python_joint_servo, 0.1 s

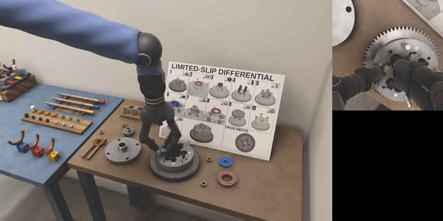R joints 112 1 110 109 61 13 -110, 573 -698 888, 0 -5 -100, -1 -100 5, 21, tips 0 -22 177, 15 20 178, -15 21 179. Torso joints 617. Base. Camera -131 -587 1524, 81 -15 -57, -22 -97 -6
arm.servo_j([1.957, 0.022, 1.921, 1.900, 1.058, 0.226, -1.919])
arm.gripper.move(0.021)
arm.move_thumb(0.000, -0.022, 0.177)
arm.move_index(0.015, 0.020, 0.178)
arm.move_middle(-0.015, 0.021, 0.179)
torso.move(0.617)
base.move(0.000, 0.000, 0.000)

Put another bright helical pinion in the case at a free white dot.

arm.servo_j([1.959, 0.022, 1.919, 1.901, 1.059, 0.227, -1.920])
arm.move_thumb(0.000, -0.023, 0.177)
arm.move_index(0.015, 0.021, 0.178)
arm.move_middle(-0.015, 0.021, 0.178)
